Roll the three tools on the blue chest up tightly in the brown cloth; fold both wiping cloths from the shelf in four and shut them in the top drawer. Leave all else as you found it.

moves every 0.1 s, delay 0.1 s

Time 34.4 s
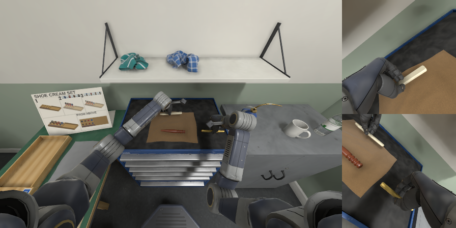C546 R559633346500600500489500599009t515533625i521557625m504556625r487553622l472554609e548633266 L500636382509599505494506400011t515469624i521444626m504441626r488447621l472447610e438607300 E500546

L502503463
L503505463
L503506466e494513485
L501504479
L500501492
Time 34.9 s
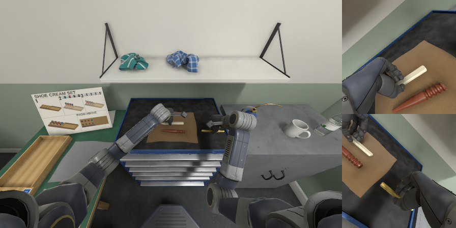C546 R559633346500600500489500599009t515533625i521557625m504556625r487553622l472554609e548633266 L501639365509599505492506401011t515469624i521444626m504441626r488447621l472447610e434616292 E500546

hold
L500499500
hold
hold
L499502497
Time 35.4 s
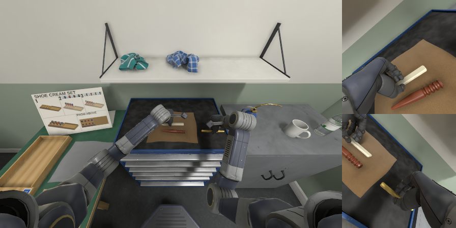C546 R559633346500600500489500599009t515533625i521557625m504556625r487553622l472554609e548633266 L501639365509599505492505401011t515469624i521444626m504441626r488447621l472447610e434616292 E500546

L499505496
L500506497
L500506497
L500507497
L499506498
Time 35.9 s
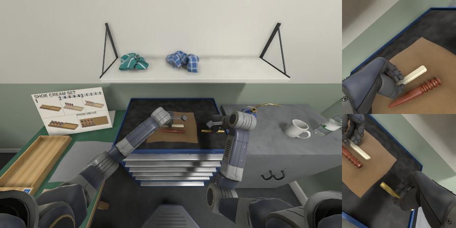C546 R559633346500600500489500599009t515533625i521557625m504556625r487553622l472554609e548633266 L501643364509599505492506401011t515469624i521444626m504441626r488447621l472447610e434618289 E500546

hold
L499503498t501488497i500505499m501510496r500501500l500501500
hold
hold
Lt500490498i499502499m500507496
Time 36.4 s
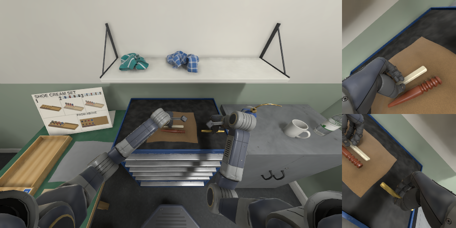C546 R559633346500600500489500599009t515533625i521557625m504556625r487553622l472554609e548633266 L501643364509599505492506401008t516468624i521448625m504441626r488448621l472448610e434618289 E500546

Lt500497499i500500499m500502498
Lt500501500i500499500m500499500r500499500l500499500
Lt500502499i500497500m500497500r500497500l500497500
L500503499t500502500i500496501m500496501r500495500l500495500
Lt500503500i500494501m500495501r500495500l500495500
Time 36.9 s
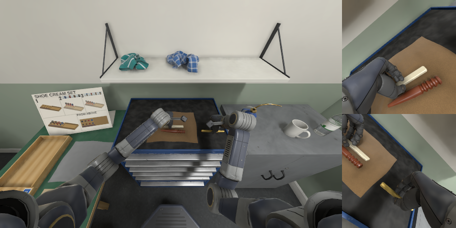C546 R559633346500600500489500599009t515533625i521557625m504556625r487553622l472554609e548633266 L501643364509599505492506401013t515472624i521448624m504439626r488446621l472445610e434618289 E500546

Lt500507500i500484501m500492500r500490500l500486500
Li500482501m500494499r500490500l500487500
Rt500518494m501492495 Lt500502500i500483500r500490501
Lt500498500i500495500l500496499
Lt500497500i500502500
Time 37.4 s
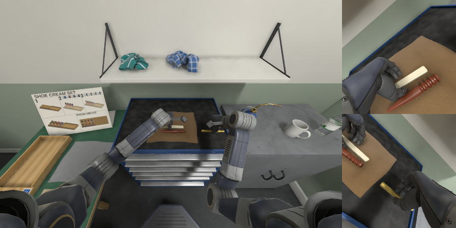C546 R559633346500600500489500599009t515533625i521557625m504556625r487553622l472554609e548633266 L501644364509599505492505400032t515477624i521427625m504432625r488433622l472431609e434618289 E500546

Li500505500l500499500
hold
Lt500499500
hold
L500497499
L500483499
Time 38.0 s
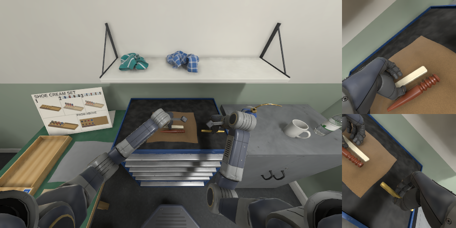C546 R559633346500600500489500599009t515533625i521557625m504556625r487553622l472554609e548633266 L501643364509599505492505400027t515474624i521432625m504432625r488432622l472430609e434618289 E500546

L497470498499500500500
L485473495498497500500
L473482492497495500500e487498498
L466490489497495500500e483502492
L465494487497496500500
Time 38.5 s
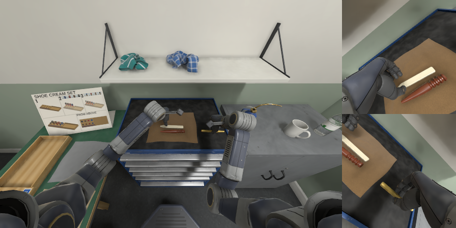C546 R559633346500600500489500599009t515533625i521557625m504556625r487553622l472554609e548633266 L491632361509600502498502400027t515474624i521432625m504432625r488432622l472430609e429616290 E500546

L466497483
L468499479499499501500
L472501475
L475501473
L477502470e493513469
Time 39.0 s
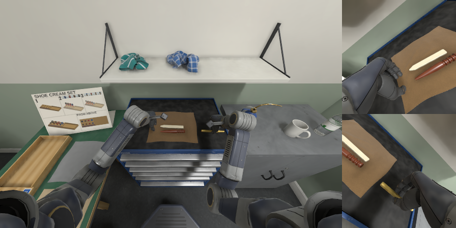C546 R559633346500600500489500599009t515533625i521557625m504556625r487553622l472554609e548633266 L474632349509600500500500400027t515474624i521432625m504432625r488432622l472430609e423623276 E500546

Rt498518494m500493497r501498499 L481503471e496513469
L489502482e499508482
hold
hold
hold
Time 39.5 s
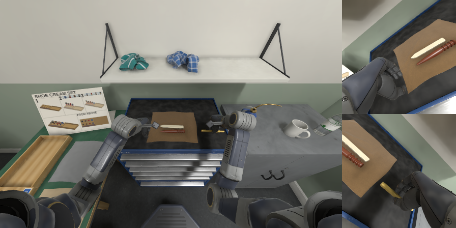C546 R559633346500600500489500599009t515533625i521557625m504556625r488553621l472554609e548633266 L469633342509600500500500400027t515474624i521432625m504432625r488432622l472430609e422627267 E500546

hold
L500499498
L500499497
hold
Rr500499500
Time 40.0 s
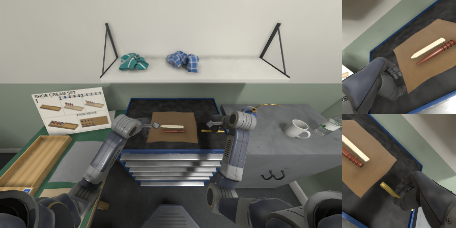C546 R559633346500600500489500599009t515533625i521557625m504556625r488553621l472554609e548633266 L469633341508600500500500400027t515474624i521432625m504432625r488432622l472430609e422627267 E500546

hold
hold
R484497507 L492500496500500497500t500509500i500491500m500491500r500491500l500491500
R467494514 L483501493500500495500t500510500r500490500
R460494516 L479501492500500495500i500492500
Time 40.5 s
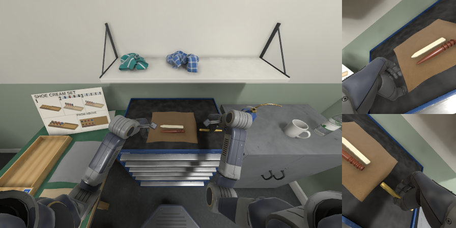C546 R552632350500600500489500599009t515533625i521557625m504556625r488553622l472554609e546632268 L465633340512599500500500400040t515480624i521426625m504425626r488425622l472423610e422629262 E500546

R460495516 L480501492501500495500
R461497515 L481502492500500495500t500501500
R461498513500501500500 L483501492500500495500
R461499511 L490500495
R460499509 L497500498
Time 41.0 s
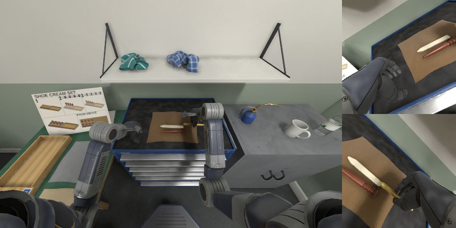C546 R530631358500600499490501600009t515533625i521557625m504556625r488553622l472554609e541628274 L456634337521598501500501400046t515484624i521423625m504423626r488422622l472421609e425632252 E500546

R460501508501500500500 L500500499
R460503508
R460507507
R462511506
R471520503t500518493i499492497r500498499
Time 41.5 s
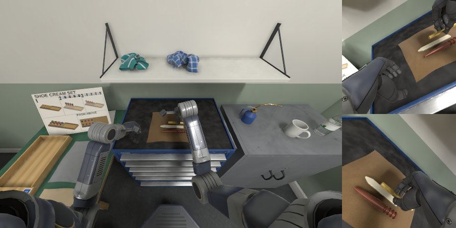C546 R508634363500600500490500600009t515533625i521557625m504556625r488553622l472554609e534625276 L456634337520598500500500400046t515484624i521423625m504423626r488422622l472421609e426632252 E500546

R481527501
R492519499
hold
hold
R501500499
